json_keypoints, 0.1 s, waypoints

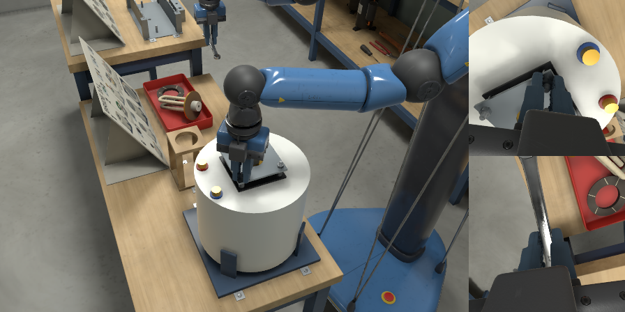R 309 -663 930, -1 0 -100, 95 -30 0, 13. L 590 -26 1005, 0 0 -100, 67 -74 0, 12. Base. Camera 955 526 1691, -38 -61 -69, -85 52 1
{"right": {"points": [309.4, -662.6, 1049.9, 292.9, -657.8, 930.0, 324.6, -667.7, 929.8]}, "left": {"points": [589.9, -25.4, 1124.5, 600.5, -37.5, 1004.6, 579.2, -13.8, 1004.5]}, "base": [0.0, 0.0, 0.000]}

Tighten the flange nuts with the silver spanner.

{"right": {"points": [309.2, -662.7, 1050.1, 298.7, -659.8, 930.1, 318.0, -665.6, 930.0]}, "left": {"points": [589.8, -25.2, 1124.4, 590.4, -35.3, 1004.4, 588.6, -15.4, 1004.4]}, "base": [0.5, -0.2, 0.001]}
